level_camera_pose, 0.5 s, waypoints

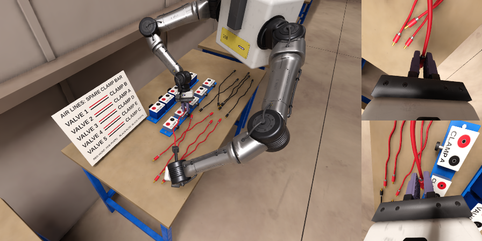R 37 775 853, 10 90 -43, -98 16 10, 12. L -16 796 439, -10 91 40, 99 13 -6, 12. Base. Camera 885, 1 71 70, 100 -1 0
R509694463510590457402516510012 L496699360490591540599513494012 B500500500

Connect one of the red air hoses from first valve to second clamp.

R485688473528565430404515476000 L502700392465566566594519530000
